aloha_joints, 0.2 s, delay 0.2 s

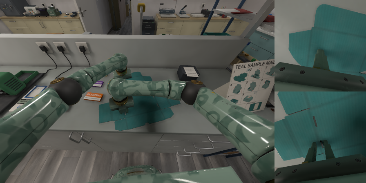R joints 77 5 -86 93 103 -114 117, 420 47 16, 6 0 -100, 13 -99 1, 23. L joints 83 0 -79 40 94 -91 74, 649 45 16, 17 -3 -98, 12 -99 6, 0. Torso joints 310. Base. Head -5 49. Camera 154 -7 483, 66 -5 -75, -8 -100 0
[1.452, -0.004, -1.380, 0.692, 1.644, -1.591, 1.294, 0.00, 1.341, 0.082, -1.494, 1.621, 1.801, -1.998, 2.036, 0.21, 0.310, 0.000, 0.000, 0.000, -0.083, 0.849]

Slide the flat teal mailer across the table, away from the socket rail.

[1.448, -0.007, -1.379, 0.678, 1.652, -1.603, 1.297, 0.00, 1.335, 0.040, -1.495, 1.580, 1.784, -1.984, 2.029, 0.21, 0.310, 0.000, 0.000, 0.000, -0.081, 0.849]
